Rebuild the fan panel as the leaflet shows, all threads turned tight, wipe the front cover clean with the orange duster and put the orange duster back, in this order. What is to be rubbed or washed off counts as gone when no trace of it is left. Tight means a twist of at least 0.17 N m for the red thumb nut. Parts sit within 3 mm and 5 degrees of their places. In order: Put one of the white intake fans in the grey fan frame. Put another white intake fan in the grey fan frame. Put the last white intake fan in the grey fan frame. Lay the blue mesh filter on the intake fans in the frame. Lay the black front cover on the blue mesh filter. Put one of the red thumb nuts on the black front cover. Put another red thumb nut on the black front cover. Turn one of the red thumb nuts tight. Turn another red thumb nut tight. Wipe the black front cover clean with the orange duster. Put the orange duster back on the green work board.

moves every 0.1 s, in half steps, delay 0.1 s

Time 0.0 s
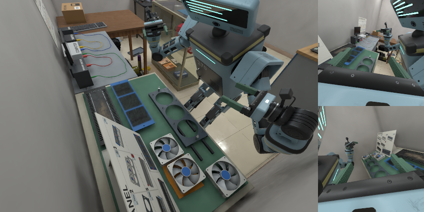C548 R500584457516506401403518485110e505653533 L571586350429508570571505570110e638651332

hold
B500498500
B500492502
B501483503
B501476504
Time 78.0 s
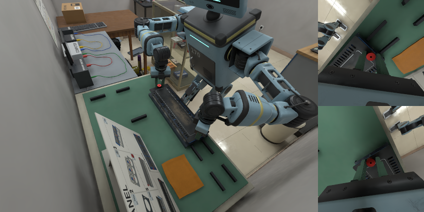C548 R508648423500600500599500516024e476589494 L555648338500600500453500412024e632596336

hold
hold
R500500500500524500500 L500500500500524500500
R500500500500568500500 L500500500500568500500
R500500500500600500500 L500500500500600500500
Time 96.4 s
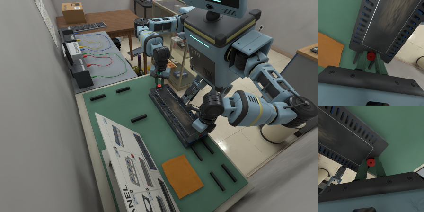C548 R508648423500600500402500521022e476590494 L555648338500600499576500565023e632597336

R500498500501540502500 L500498503503540500500
R500498500501580502500 L500498503503580500500
R500498500500594500500e500494500 L500498503502594499500
R500498500500596500500 L501498502502596499500
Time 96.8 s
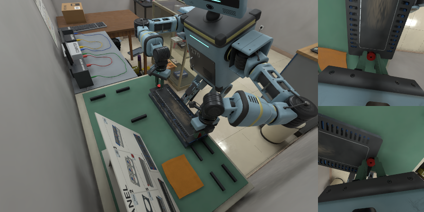C548 R508648423500600500417500556022e476590494 L555648338500600500595500532025e632597336

R500498500500596500500 L500500500500596500500e500496500
R500498500500596500500 L500500500500594500500
R500498500500598500500 L500500500500596500500
R500498500500590500500 L500500500502590499500
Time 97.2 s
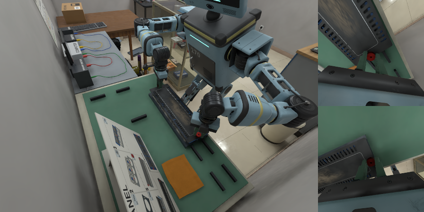C548 R508648423500600500484500599024e476589494 L555648338500600500588500453024e632597336

R500500500500556500500 L500500500502556499500
R500500500 L500500500500520500500
R500500500501504502500
hold
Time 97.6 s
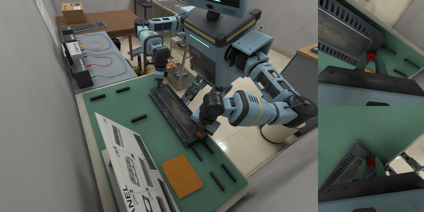C548 R508648423500600500509500600024e476589494 L555648338500600500574500433024e632597336

R500500500500500500500
L500500500500506500500
L500500500500536500500
L500500500500564500500
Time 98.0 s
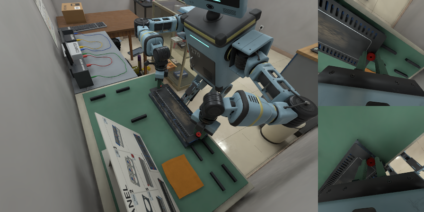C548 R508648423500600500509500600024e477589494 L555648338500600500570500429024e632597336

L500500500500548500500
hold
hold
L498500501500500500500
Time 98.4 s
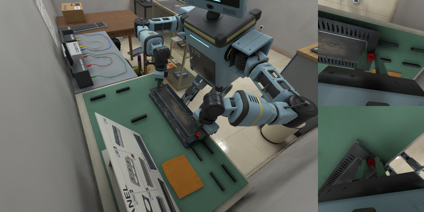C548 R508648423500600500509500600024e476589494 L555648338500600500548500412023e632597336

L498500501500506500500
L498500501500536500500
L498500501500562500500e502494499
L498500501500548500500
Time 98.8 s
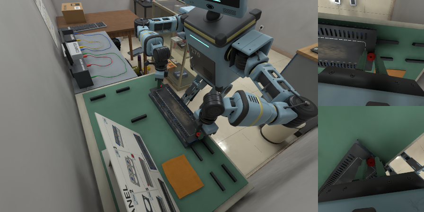C548 R508648423500600500509500600024e476589494 L555648338500600500532500405023e632597336

hold
hold
L498500501500502500500
L498500501500502500516
hold
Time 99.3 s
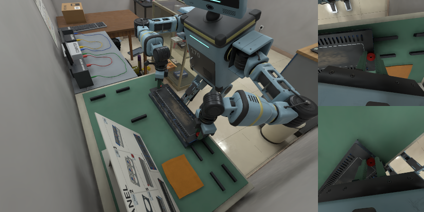C548 R508648423500600500509500600024e476590494 L555648338500600500518500402023e632596335

hold
hold
L502500499500494500500
L502500499500456500500
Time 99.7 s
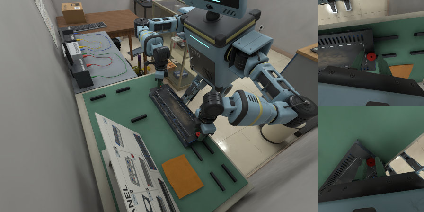C548 R508648423500600500509500600024e476590494 L555648338500600500517500401039e631596335

L500500500500416500500
L500500500500398500500
L500500500500396500500
L500500500500396500500
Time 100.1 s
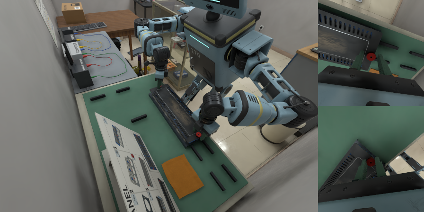C548 R508648423500600500509500600024e476590494 L555648338500600500572500431039e631597335

L500500500498396501500e500494500
L500500500498394501500
L500498500500396500500
L500500500500396500500
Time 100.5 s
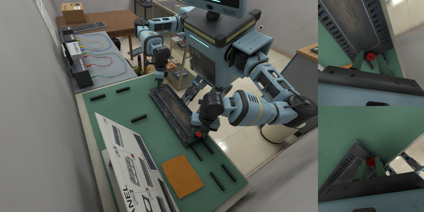C548 R508648423500600500509500600024e476590494 L555648338500600500600500493039e632596335

L500500500498396501500
L500500500498396501500
L500500500500402500500
L500502500500440500500
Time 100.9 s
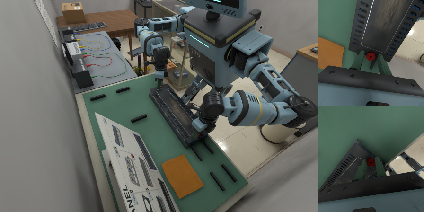C548 R508648423500600500509500600024e476590494 L555648338500600500575500567039e632597336

L500500500500478500500
hold
hold
L500500500500502500461
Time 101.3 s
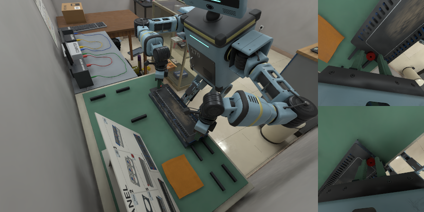C548 R508648423500600500509500600024e476590494 L555648338500600500554500584039e631597336

hold
hold
hold
L501500502500508500500
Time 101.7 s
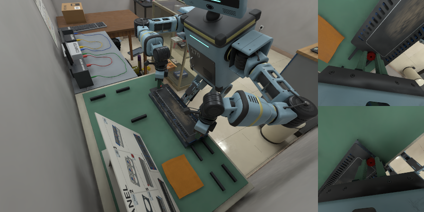C548 R508648423500600500509500600024e476590494 L555648338500600500554500584023e631597336

L501500502500544500500
L498500501500584500500e500496500
L500500503502602499500
L501500502502598499500
